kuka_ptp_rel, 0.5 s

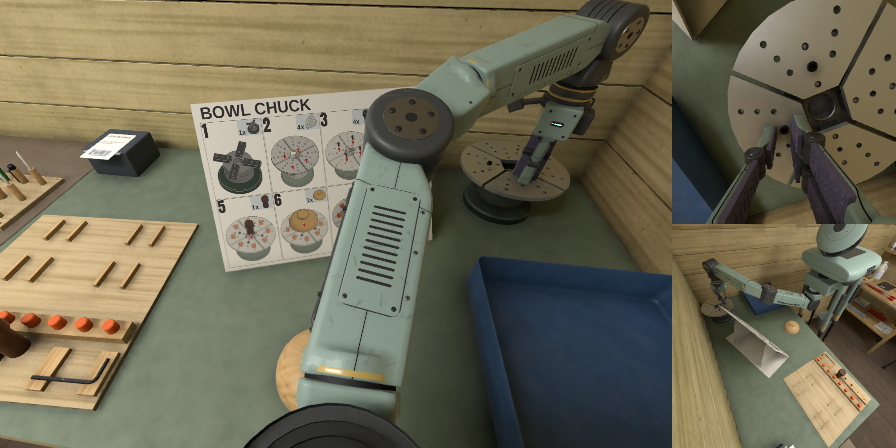R joints 10 111 92 55 72 101 -124, 725 -399 974, 0 0 -100, 84 -54 -1, 16. Torso joints 599. Base. Head -2 45. Camera 237 -3 1331, 71 -2 -71, -3 -100 0

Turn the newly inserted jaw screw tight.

PTP_REL {A1 0.70, A2 1.00, A3 2.59, A4 -1.34, A5 -1.88, A6 -1.00, A7 -31.45}
